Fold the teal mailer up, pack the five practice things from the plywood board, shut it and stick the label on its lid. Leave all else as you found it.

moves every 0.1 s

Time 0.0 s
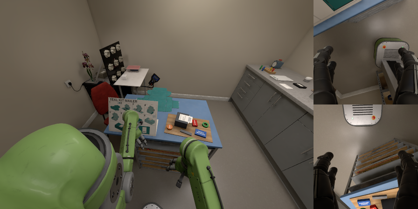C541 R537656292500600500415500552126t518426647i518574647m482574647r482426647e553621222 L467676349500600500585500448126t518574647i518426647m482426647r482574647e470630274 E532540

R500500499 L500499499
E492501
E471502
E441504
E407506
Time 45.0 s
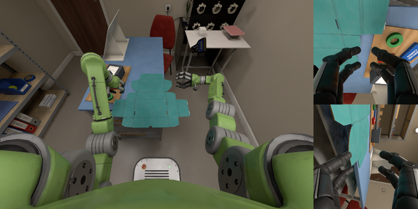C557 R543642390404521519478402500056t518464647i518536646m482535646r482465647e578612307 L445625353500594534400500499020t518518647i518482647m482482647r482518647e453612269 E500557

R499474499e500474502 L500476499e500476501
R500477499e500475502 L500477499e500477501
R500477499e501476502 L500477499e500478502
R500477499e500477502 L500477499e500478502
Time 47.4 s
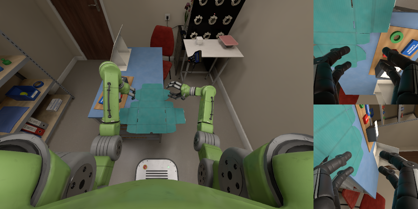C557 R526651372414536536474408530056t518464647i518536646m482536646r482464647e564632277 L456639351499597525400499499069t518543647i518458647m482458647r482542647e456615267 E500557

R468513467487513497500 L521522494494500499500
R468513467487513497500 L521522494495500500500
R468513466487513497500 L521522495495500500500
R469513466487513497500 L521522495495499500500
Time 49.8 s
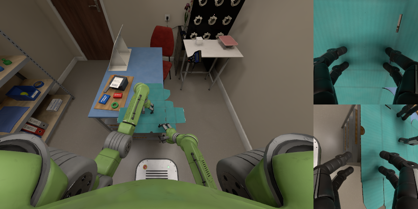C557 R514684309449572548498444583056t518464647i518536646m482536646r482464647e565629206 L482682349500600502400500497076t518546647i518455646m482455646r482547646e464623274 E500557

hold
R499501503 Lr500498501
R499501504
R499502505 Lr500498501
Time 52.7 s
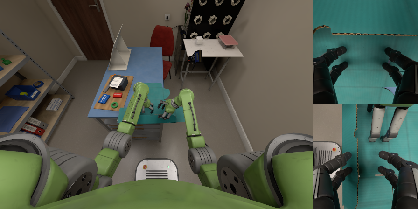C557 R513670340449586508497490599055t518464646i518535647m482535647r482460647e553628260 L482681349500600502400500496076t518546647i518453646m482454647r482546646e464622274 E500557

R500502500i500501500
R500499488503500500500r500502500 Li500498502
R500496476506500500500r500503500
R500496469508500500500r500504499
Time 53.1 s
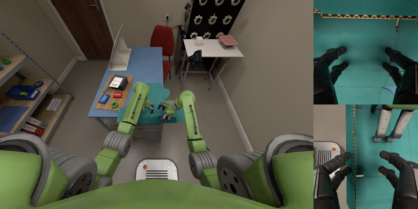C557 R513669335450586511497486599056t518464646i518536647m482536647r482459647e554629254 L482681349500600501400501496077t518546647i518453646m482454647r482546646e464622274 E500557

R500497468507500500500r500505499 Lr500498502
R500497466504499500500r500505499
R500493466r500502500 Li500499502
R500478478e503496481 Le500505497
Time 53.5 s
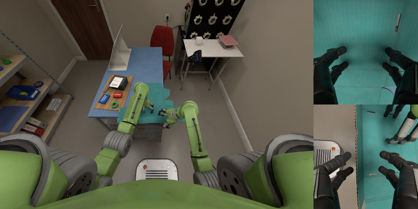C557 R514667322450585517497479598056t518464646i518536647m482536647r482464646e556629237 L482681349500600502400501496077t518546647i518454647m482454647r482546647e464622274 E500557

R499465492
R499472501
R499489502499500500500 Li500498501
hold
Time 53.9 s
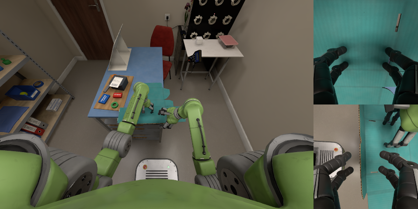C557 R513657319450585517497479598056t518464646i518536647m482536647r482464646e556627237 L482681349500600502400500496076t518546647i518454647m482454647r482546647e464621274 E500557

Lr500498501
hold
L499516496498502500500
R503500508497502503500t500505500i500495500m500495499r500505500 L499511496
R508498520492505507500 L499502495
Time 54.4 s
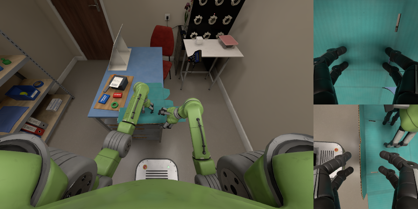C557 R514657320449584516498480598055t518465646i518535647m482535647r482465646e556626237 L482681349500600501400500497077t518546647i518453647m482454647r482546647e464621274 E500557

R511497528488507511500i500495500m500495500 L502494492i500499501
R513496530487507512500t500504500i500495500m500495500r500505500 L506489488500500500500i500500501
R514496528487508513500t500504499i500494499m500494499r500506499 L511487482i500501500r500501500
R514495527487508512500t500515496i500478494m500479494r500522494 L514493475500499500500i500502499r500501499
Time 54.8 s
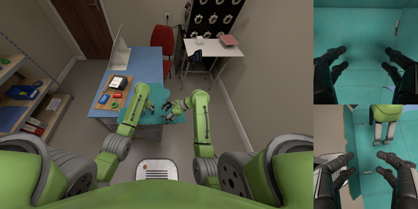C558 R518655330436577507509499600042t518470646i518529646m482529646r482471646e556623250 L484677343500600501400500497078t518546647i518452648m482454647r482544648e464620268 E500557

R513496526487508512500t500502500i500497500m500497500r500503500 L514500475r500502499
R513497527488508512500t500511498i500485496m500485496r500515496 L512508480499499500500r500501499
R513498529488509512500t500494502i500510503m500510503r500490503 L508514487
R513497529487509512500 L504518493
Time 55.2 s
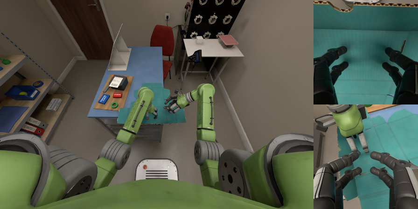C557 R523653342424565501519520596021t518480645i518517644m482517644r482483644e559620266 L489680336500600500400500496076t518546647i518454647m482454647r482546647e464621263 E500557

R513497528487508512500t500492502 L501516497503500500500
R513497528487508512500 L499512497508500500500
R513499528488508512500 L499512496512500501500
R514501527487509512500 L499512497514500501500i500498501
